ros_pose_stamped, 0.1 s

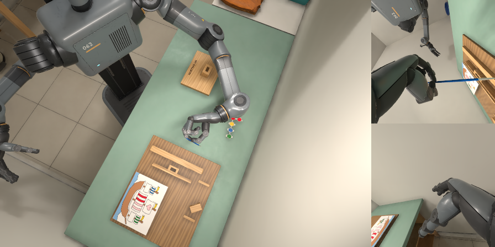R 283 -505 911, 82 29 -49, 33 -94 -1, 96, tips 17 -13 122, 29 106 124, 6 107 125, -18 107 121. L 593 14 936, 44 -87 -24, 87 48 -13, 0, tips 17 -38 107, 24 -50 109, 6 -44 69, -13 -41 61. Camera 675 -83 1654, -19 17 -97, 63 78 1
right_pose: {position: {x: 0.2830, y: -0.5049, z: 0.9107}, orientation: {x: -0.852, y: -0.145, z: -0.496, w: 0.087}}
right_gripper: {position: 0.0960}
right_thumb: {thumb_x: 0.0168, thumb_y: -0.0127, thumb_z: 0.1219}
right_index: {index_x: 0.0291, index_y: 0.1059, index_z: 0.1235}
right_middle: {middle_x: 0.0056, middle_y: 0.1070, middle_z: 0.1246}
right_ring: {ring_x: -0.0180, ring_y: 0.1068, ring_z: 0.1211}
left_pose: {position: {x: 0.5930, y: 0.0136, z: 0.9360}, orientation: {x: 0.367, y: 0.696, z: -0.358, w: 0.503}}
left_gripper: {position: 0.0000}
left_thumb: {thumb_x: 0.0170, thumb_y: -0.0378, thumb_z: 0.1071}
left_index: {index_x: 0.0242, index_y: -0.0501, index_z: 0.1089}
left_middle: {middle_x: 0.0056, middle_y: -0.0438, middle_z: 0.0691}
left_ring: {ring_x: -0.0133, ring_y: -0.0410, ring_z: 0.0615}

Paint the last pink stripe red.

right_pose: {position: {x: 0.2829, y: -0.5049, z: 0.9108}, orientation: {x: -0.852, y: -0.145, z: -0.496, w: 0.088}}
left_pose: {position: {x: 0.5998, y: -0.0214, z: 0.9382}, orientation: {x: 0.364, y: 0.691, z: -0.362, w: 0.509}}
left_gripper: {position: 0.0004}
left_thumb: {thumb_x: 0.0182, thumb_y: -0.0408, thumb_z: 0.1061}
left_index: {index_x: 0.0241, index_y: -0.0461, index_z: 0.1059}
left_middle: {middle_x: 0.0056, middle_y: -0.0440, middle_z: 0.0693}
left_ring: {ring_x: -0.0134, ring_y: -0.0408, ring_z: 0.0617}
